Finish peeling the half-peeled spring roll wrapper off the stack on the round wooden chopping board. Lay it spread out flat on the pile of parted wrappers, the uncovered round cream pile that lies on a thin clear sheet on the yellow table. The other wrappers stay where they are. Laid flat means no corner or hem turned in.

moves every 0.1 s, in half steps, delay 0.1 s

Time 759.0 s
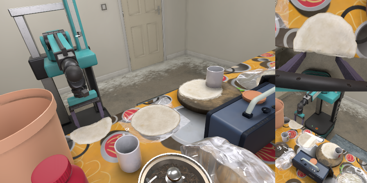C530 R431627402507599486411499454107e414555434

R512516476
R512518476495500495504
R513518473
R513520473493500496503
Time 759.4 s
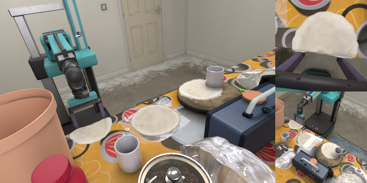C530 R431629402507599486411500454117e414557433

R513520473
R513520473491500496504
R513522473
R513522471493500496504
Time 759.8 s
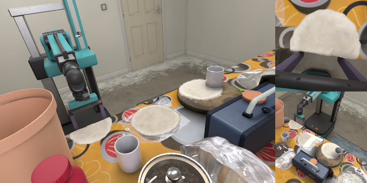C530 R431632402507599486411500454123e414559433

R513524471
R513524473
hold
hold
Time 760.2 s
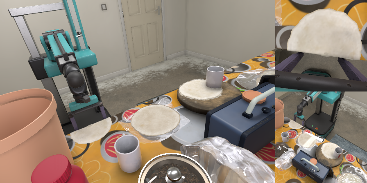C530 R431634402507599486411500454126e414561432

hold
R511514478
R508514485
R506514490493500496500
R501514498
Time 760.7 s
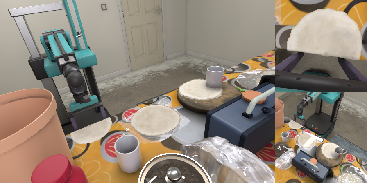C530 R431635402507599485411500454126e414561433

R499512504
R494508510
hold
hold
